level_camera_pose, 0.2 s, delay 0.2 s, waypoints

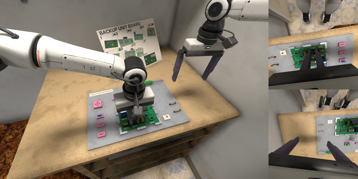R 247 334 398, 0 100 0, -100 0 -7, 128. L 0 444 248, 0 100 0, -96 0 -27, 18. Base. Head -4 46. Camera 495, 0 72 69, 100 0 0
R562583349500600500400500493128 L500611312500600500404500473018 B500500500 E500500

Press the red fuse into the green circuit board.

R562584349500600500400500493128 L500613312500600501404500473000 B500500501
